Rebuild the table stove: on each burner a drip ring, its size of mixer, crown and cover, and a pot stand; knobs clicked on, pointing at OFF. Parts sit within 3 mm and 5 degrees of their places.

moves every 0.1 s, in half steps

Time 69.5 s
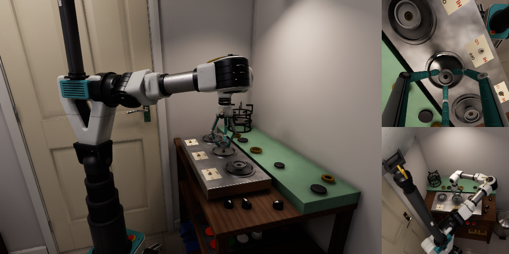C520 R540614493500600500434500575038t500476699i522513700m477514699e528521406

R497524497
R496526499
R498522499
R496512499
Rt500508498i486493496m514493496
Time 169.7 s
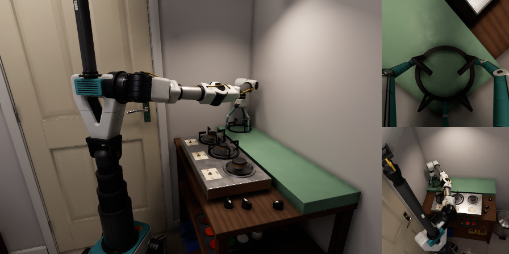C520 R582627587499600501455499589156t500414698i573542699m428542698e530554513

Rt500528504i467481504m531482504
Rt500529503i465480503m534480503
R497502497
R497488497i466480503
R497464497
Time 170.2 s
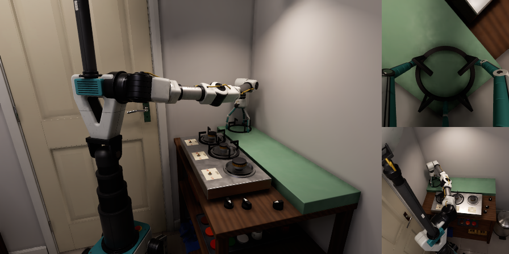C520 R583626587499600501455499589152t500417699i572542699m429542699e531554513

R497432497
R496400494
R492378491
R490384473
R482406441
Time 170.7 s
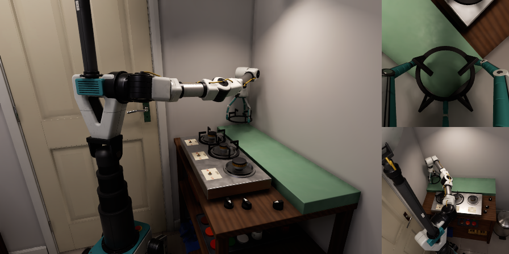C520 R582607585499600501455499589152t500417699i572542699m429542699e533548510

R476440409
R471468387e541538381
R467484379
R466492376
R466494376
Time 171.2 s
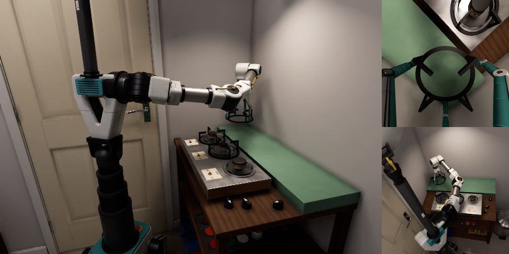C520 R577602563500600501455499589152t500417699i572542699m429542699e541553485

R466494376
R466496376
R466496376
R468494377
R468494377
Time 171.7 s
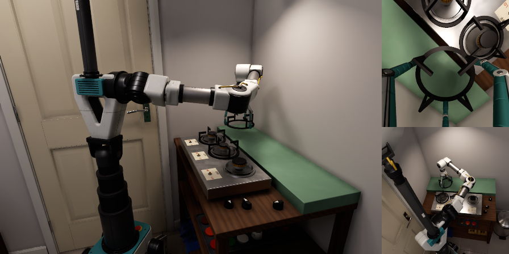C520 R571603537500600501455499589152t500417699i572542699m429542699e544549456

R467494379i466481503
R466494378
R466494378
R466494378e446364397
R467494379499500502500
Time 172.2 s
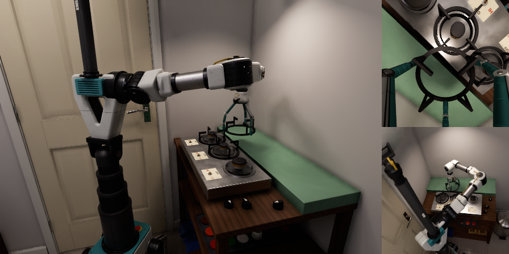C520 R565603515500600501454499589152t500418699i571542699m429542699e537522429

R468494377
R468494377
R468494377
R468496377
R468496377e423456427
